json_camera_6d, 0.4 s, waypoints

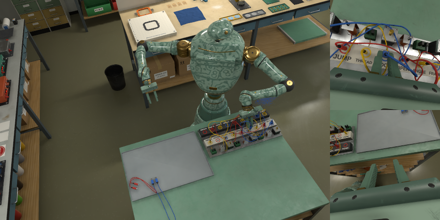R -80 -64 1888, 32 94 11, -93 33 -16, 40. L 587 108 1864, 23 94 27, -96 27 -12, 14. Base. Camera 1640, -9 -64 -77
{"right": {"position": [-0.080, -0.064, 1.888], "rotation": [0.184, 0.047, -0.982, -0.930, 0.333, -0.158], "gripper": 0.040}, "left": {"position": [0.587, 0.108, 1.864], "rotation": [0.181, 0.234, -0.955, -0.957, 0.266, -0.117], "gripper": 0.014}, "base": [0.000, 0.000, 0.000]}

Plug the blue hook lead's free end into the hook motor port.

{"right": {"position": [-0.079, -0.064, 1.888], "rotation": [0.185, 0.047, -0.982, -0.930, 0.332, -0.159], "gripper": 0.040}, "left": {"position": [0.596, 0.115, 1.877], "rotation": [0.182, 0.234, -0.955, -0.957, 0.266, -0.117], "gripper": 0.000}, "base": [0.000, 0.000, 0.000]}
